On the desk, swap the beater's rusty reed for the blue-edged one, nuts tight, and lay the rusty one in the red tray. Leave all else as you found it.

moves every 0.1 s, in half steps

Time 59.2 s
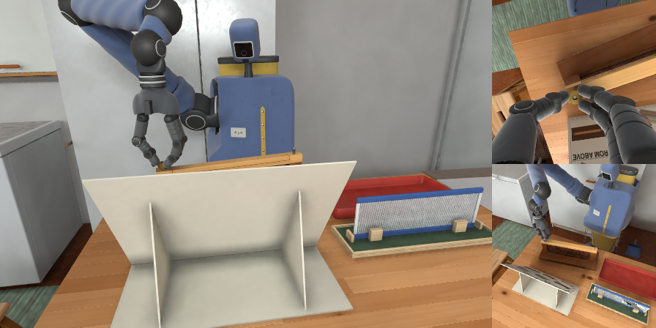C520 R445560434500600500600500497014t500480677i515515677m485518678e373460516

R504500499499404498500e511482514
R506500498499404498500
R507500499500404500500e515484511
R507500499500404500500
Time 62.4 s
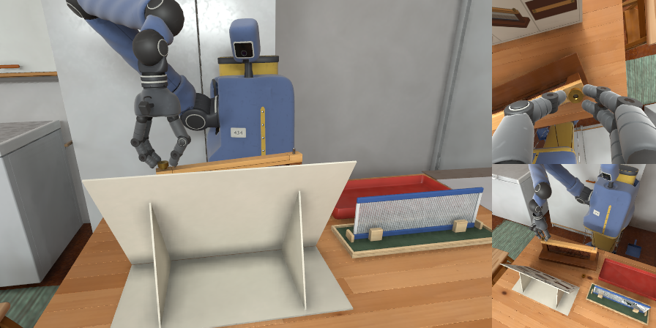C520 R446559434500600500403500525029t500474677i515525678m485526678e377454519

R501500502498598501500e484520487
R498502501500596503500
R503500500500594500500e490516488
R503502500500594500500
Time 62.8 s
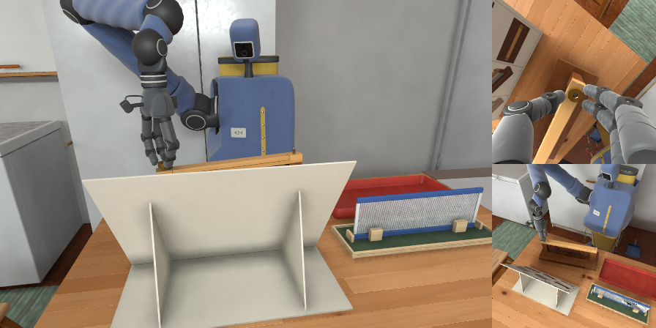C520 R446559434501600500445500584030t500473677i515526678m485526678e374458516

R501502502498594501500
R500502503500592503500e488516489
R500500503500592500500
R501500502500594500500e490516490
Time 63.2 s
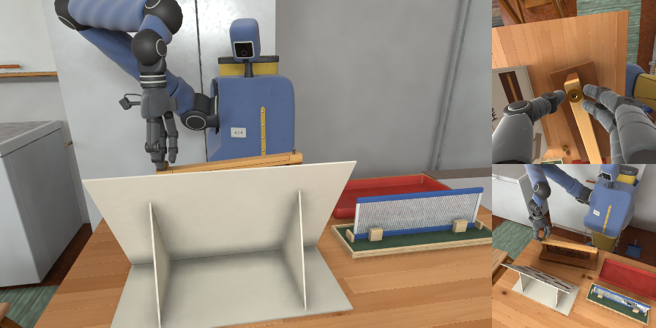C520 R446560434501600500514500599030t500473677i515526678m485526678e371463514

R501502502500594500500
R503500503500592503500e492514491
R500500503500592503500
R503500503500594500500e494512492
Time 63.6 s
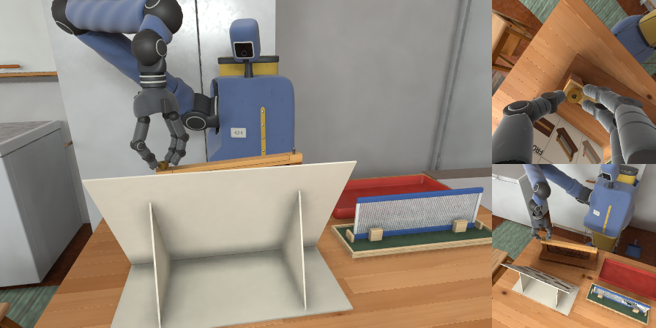C520 R445560434500600500569500572030t500473677i515526678m485526678e369466512

R503502503500592500500
R501502504500592500500
R501502504498592501500e501494504
R501500502498588501500e511478514
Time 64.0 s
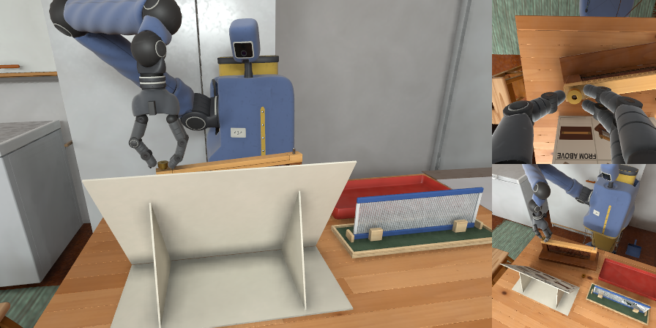C520 R445560434500600499600500501030t500473677i515526678m485526678e368467511

R504496505500586500500
R503500503500590500500e495510494
R501502502500592500500
R503502503500590500500e497504497
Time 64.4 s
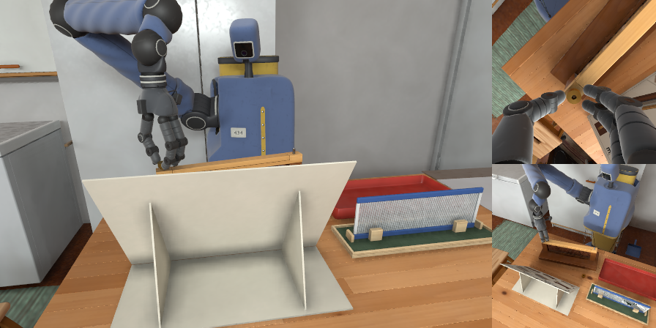C520 R445560434500600500577500436030t500473677i515526678m485526678e367468511

R504502505498586501500e509484511
R504498505498586501500e508488506
R504498505500590500500
R501502502500578500500e494512492
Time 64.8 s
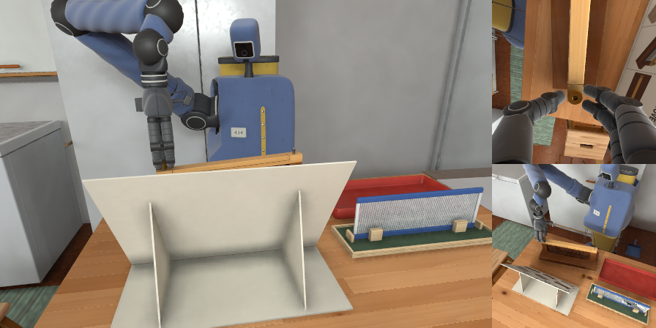C520 R446559435500600500521500402030t500473677i515526678m485526678e368467511

R501504502500542500500
hold
hold
hold
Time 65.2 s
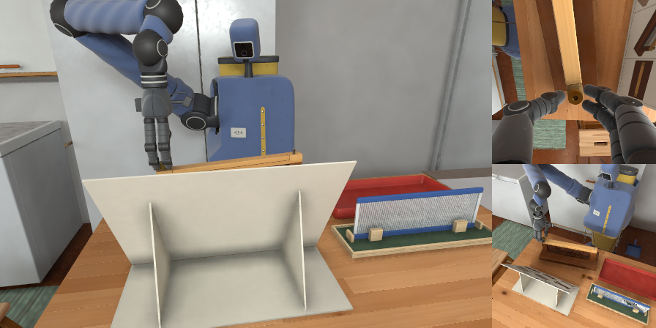C520 R446560435500600500510500401030t500473677i515526678m485526678e368468511

R501500502500506500500t500505500i500495500m500494500e505494503
R501500502500510500500e508488506
R503500503498506501500t500505500i500495500m500494500e505490506
Rt500505500i500495500m500494500
